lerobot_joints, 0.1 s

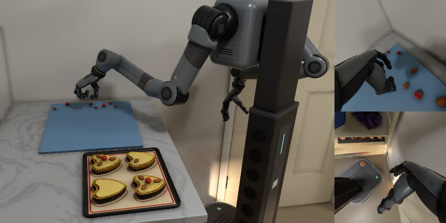R joints -55 11 -25 135 1 -75 1, 152 -184 782, -54 4 -84, 83 20 -52, 96, tips 17 -13 122, 29 106 123, 6 107 125, -18 107 121. L joints 13 13 1 91 -10 -78 54, 595 374 884, 6 -11 -99, -66 -75 4, 11, tips 17 -27 108, 26 -65 109, 6 -44 75, -13 -40 66. Torso joints 728. Base. Camera -616 1225 1432, 60 -70 -38, -75 -67 4
{"right_j1.pos": -54.9, "right_j2.pos": 10.9, "right_j3.pos": -25.2, "right_j4.pos": 135.5, "right_j5.pos": 1.1, "right_j6.pos": -75.5, "right_j7.pos": 1.0, "right_grip.pos": 100, "right_thumb_x.pos": 16.8, "right_thumb_y.pos": -12.7, "right_thumb_z.pos": 121.9, "right_index_x.pos": 29.1, "right_index_y.pos": 106.0, "right_index_z.pos": 123.5, "right_middle_x.pos": 5.6, "right_middle_y.pos": 107.0, "right_middle_z.pos": 124.6, "right_ring_x.pos": -18.0, "right_ring_y.pos": 106.8, "right_ring_z.pos": 121.1, "left_j1.pos": 12.8, "left_j2.pos": 12.9, "left_j3.pos": 0.9, "left_j4.pos": 91.4, "left_j5.pos": -10.4, "left_j6.pos": -77.7, "left_j7.pos": 54.1, "left_grip.pos": 11, "left_thumb_x.pos": 17.2, "left_thumb_y.pos": -26.9, "left_thumb_z.pos": 108.0, "left_index_x.pos": 25.6, "left_index_y.pos": -65.3, "left_index_z.pos": 109.4, "left_middle_x.pos": 5.6, "left_middle_y.pos": -43.6, "left_middle_z.pos": 75.0, "left_ring_x.pos": -13.1, "left_ring_y.pos": -40.4, "left_ring_z.pos": 66.3, "t1.pos": 727.7, "forward.pos": 0.0, "left.pos": 0.0, "turn_left.pos": 0.0}

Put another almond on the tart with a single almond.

{"right_j1.pos": -54.9, "right_j2.pos": 10.9, "right_j3.pos": -25.2, "right_j4.pos": 135.4, "right_j5.pos": 1.2, "right_j6.pos": -75.5, "right_j7.pos": 1.0, "right_grip.pos": 100, "right_thumb_x.pos": 16.8, "right_thumb_y.pos": -12.7, "right_thumb_z.pos": 121.9, "right_index_x.pos": 29.1, "right_index_y.pos": 105.9, "right_index_z.pos": 123.5, "right_middle_x.pos": 5.6, "right_middle_y.pos": 107.0, "right_middle_z.pos": 124.6, "right_ring_x.pos": -18.0, "right_ring_y.pos": 106.8, "right_ring_z.pos": 121.1, "left_j1.pos": 17.8, "left_j2.pos": 12.4, "left_j3.pos": -3.1, "left_j4.pos": 83.9, "left_j5.pos": -11.6, "left_j6.pos": -76.1, "left_j7.pos": 60.3, "left_grip.pos": 11, "left_thumb_x.pos": 17.1, "left_thumb_y.pos": -27.1, "left_thumb_z.pos": 108.0, "left_index_x.pos": 25.9, "left_index_y.pos": -65.8, "left_index_z.pos": 109.3, "left_middle_x.pos": 5.6, "left_middle_y.pos": -43.6, "left_middle_z.pos": 74.7, "left_ring_x.pos": -13.3, "left_ring_y.pos": -40.4, "left_ring_z.pos": 66.0, "t1.pos": 728.0, "forward.pos": 0.0, "left.pos": 0.0, "turn_left.pos": 0.0}
